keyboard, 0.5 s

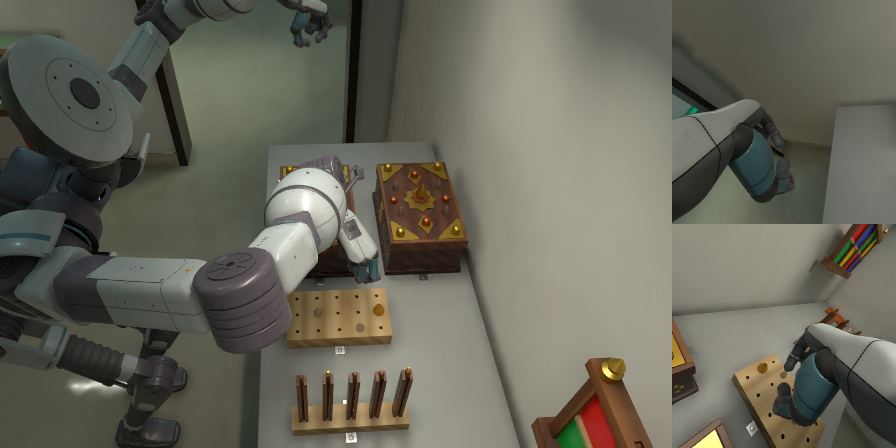R 69 974 724, 0 100 0, 55 0 -84, 11, tips 24 36 133, 26 80 135, 9 54 92. L -53 755 1364, -1 100 0, -72 -1 -69, 10, tips 24 -37 133, 26 -79 135, 9 -54 93. Base. Camera 1130, 2 74 67, 100 -2 0

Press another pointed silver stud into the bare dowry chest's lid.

R> d10 f58 s76 q19
